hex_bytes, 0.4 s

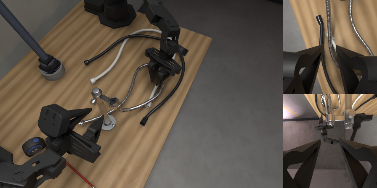R -112 474 204, 46 38 80, -87 3 49, 38. L 62 656 422, -19 92 -36, -63 17 76, 25. Camera 781, 1 87 49, 100 -1 0

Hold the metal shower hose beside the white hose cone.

done
